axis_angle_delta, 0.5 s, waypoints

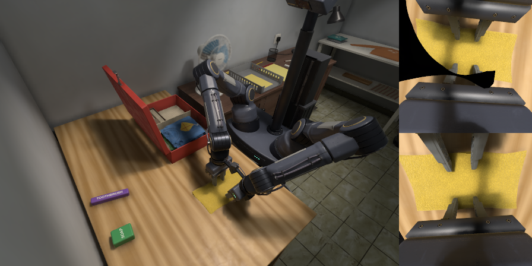R 456 72 19, 0 7 -100, 100 4 0, 36. L 452 155 20, 1 -47 -88, -100 -4 0, 37. Base. Camera 888 473 802, -47 -59 -66, -79 61 2

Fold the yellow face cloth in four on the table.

right position: 0.0 0.0 -0.6
left position: 0.0 0.0 -0.6; rotation: -0.61 -0.78 -0.13 0.1; gripper: 3.4
base: 0.0 0.0 0.0
